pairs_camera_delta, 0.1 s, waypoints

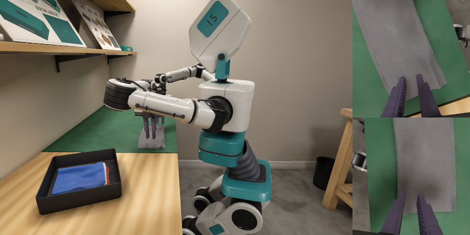R -101 25 1201, -4 98 18, -99 -7 15, 24. L -129 93 986, 1 90 43, 99 6 -15, 21. Base. Camera 443, 2 -95 -31

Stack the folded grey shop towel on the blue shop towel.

R: position x=+7 y=-3 z=-6 rotation rx=-1.0 ry=+4.1 rz=+1.7 | L: position x=-7 y=-5 z=+3 rotation rx=+0.6 ry=+4.3 rz=+1.2 | base forward=+0 left=+0 turn_left=+0.0
